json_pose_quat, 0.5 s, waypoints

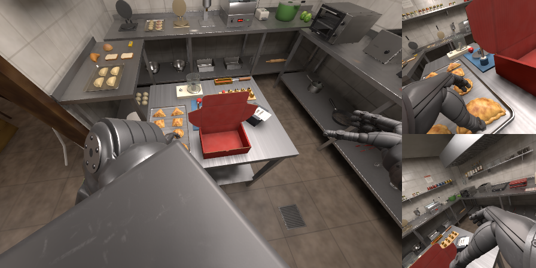R 447 -7 486, 19 87 -45, 98 -20 3, 81, tips 13 -10 103, 18 89 104, 3 90 105, -11 90 102, -24 88 86. L 238 430 56, 33 -19 -92, -62 -78 -5, 69, tips 13 1 104, 20 -80 105, 5 -80 105, -8 -34 56, -18 -33 50. Base. Head 50 56. Camera 97 54 713, 36 43 -83, 77 -64 0
{"right": {"position": [0.447, -0.007, 0.486], "rotation": [0.321, -0.655, -0.544, -0.415], "gripper": 0.081, "thumb": [0.013, -0.010, 0.103], "index": [0.018, 0.089, 0.104], "middle": [0.003, 0.090, 0.105], "ring": [-0.011, 0.090, 0.102], "little": [-0.024, 0.088, 0.086]}, "left": {"position": [0.238, 0.430, 0.056], "rotation": [0.038, 0.925, -0.327, 0.190], "gripper": 0.069, "thumb": [0.013, 0.001, 0.104], "index": [0.020, -0.080, 0.105], "middle": [0.005, -0.080, 0.105], "ring": [-0.008, -0.034, 0.056], "little": [-0.018, -0.033, 0.050]}, "base": [0.000, 0.000, 0.000], "head": [0.875, 0.978]}

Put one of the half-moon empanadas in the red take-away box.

{"right": {"position": [0.447, -0.006, 0.486]}, "left": {"position": [0.239, 0.429, 0.017], "rotation": [0.039, 0.924, -0.329, 0.190], "thumb": [0.013, 0.002, 0.104], "index": [0.020, -0.080, 0.106], "little": [-0.018, -0.032, 0.050]}, "base": [0.000, 0.000, -0.001]}
